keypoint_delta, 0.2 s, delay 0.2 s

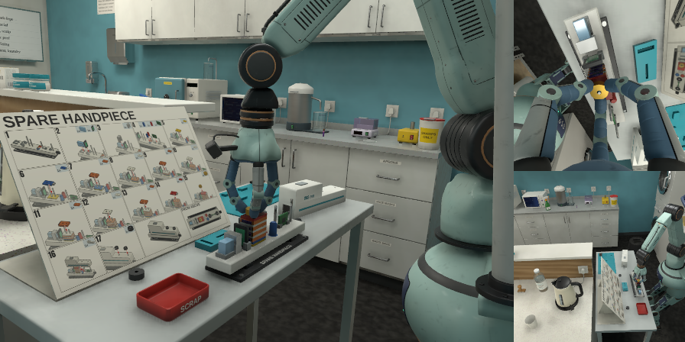R 2 226 712, 0 100 0, -16 0 99, 19, tips 0 -18 146, 15 7 145, -14 11 145. Base. Camera 327, 1 22 98, 100 -4 0

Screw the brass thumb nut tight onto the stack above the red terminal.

R500500500490499514510500485t500518491i476490485m518483487 B500500500
